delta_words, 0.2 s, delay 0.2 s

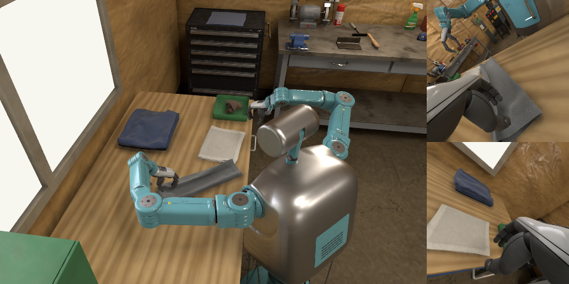R 215 965 1337, -7 100 6, -70 -9 71, 39, tips 15 20 124, 21 74 125, 4 74 125. L -199 1103 1002, 0 100 0, -86 0 -50, 37, tips 15 -21 124, 21 -73 125, 4 -73 125. Base. Camera 1979, 0 64 77, 100 -1 0

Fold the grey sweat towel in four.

R right 0 close 1t500500500i500500500m500500500 L right 1 down 27 open 3t500502500i500498500m500499500
